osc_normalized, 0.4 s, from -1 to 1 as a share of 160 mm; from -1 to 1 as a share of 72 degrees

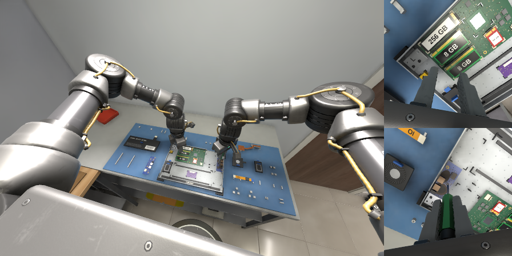R 488 -45 122, 0 0 -100, -72 69 0, 16. L 493 180 100, 0 0 -100, -81 -59 0, 30. Base. Head 14 48. Camera 127 19 699, 65 16 -74, 24 -97 0

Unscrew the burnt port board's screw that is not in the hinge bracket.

[0.002, 0.000, -0.021, 0.000, 0.000, 0.000, 1.00, 0.000, 0.000, 0.000, 0.000, 0.000, 0.000, 0.45, 0.000, 0.000, 0.000, 0.000, 0.000]
